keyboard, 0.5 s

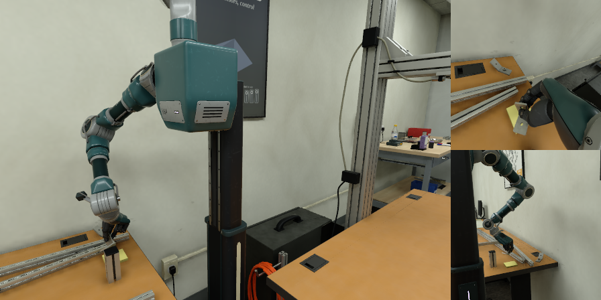R -435 495 843, -31 95 2, 21 4 98, 0, tips 15 36 124, 24 51 125, 7 50 125, -10 43 56, -22 42 51. Camera 591, 0 18 98, 100 -1 0

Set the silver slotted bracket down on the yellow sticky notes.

> d11 f7 w18 i7 q6 j19
